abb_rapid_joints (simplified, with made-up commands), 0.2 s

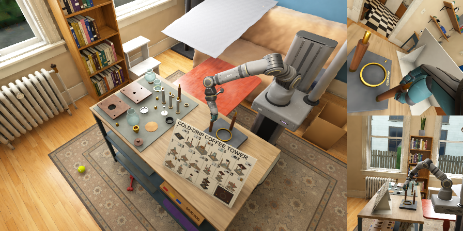R joints 10 46 -41 91 -111 -76 51, 458 -199 153, 0 0 -100, 61 79 0, 16, tips 13 21 105, 18 52 105, 3 47 106. Torso joints 586. Base. Camera 1162 181 1063, -47 -46 -75, -70 72 -1
MoveAbsJ [9.8,45.8,-41.1,91.5,-111.0,-75.8,51.1], v10, fine, tool0;
g_MoveTo 15.9;
Set_thumb [12.7,21.0,104.9];
Set_index [17.7,52.0,105.5];
Set_middle [3.4,47.0,105.7];
Set_torso [586.4];
Set_base [0.0,0.0,0.0];

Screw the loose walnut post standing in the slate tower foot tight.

MoveAbsJ [-0.5,35.0,-45.8,111.1,-97.5,-51.0,69.0], v400, fine, tool0;
g_MoveTo 0.3;
Set_thumb [13.2,32.5,102.0];
Set_index [17.7,43.7,103.5];
Set_middle [3.4,45.7,104.1];
